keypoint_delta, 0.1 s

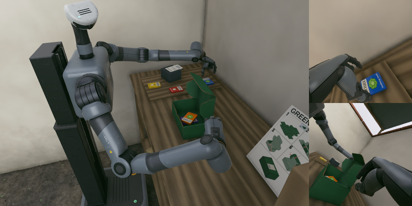R 195 626 691, 12 66 74, 9 -75 65, 10, tips 16 34 124, 25 60 125, 6 60 124, -14 61 121. L 338 704 1353, 0 100 1, -91 1 -42, 50, tips 17 -1 124, 28 -91 125, 6 -44 75, -13 -40 67. Base. Camera 1613, -4 57 82, 100 6 0

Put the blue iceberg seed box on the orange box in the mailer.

R500500500500504498501497504t500500500i500500500m500500500r500500500 L500503500496500498504500502t500500500i500500500m500500500r500500500
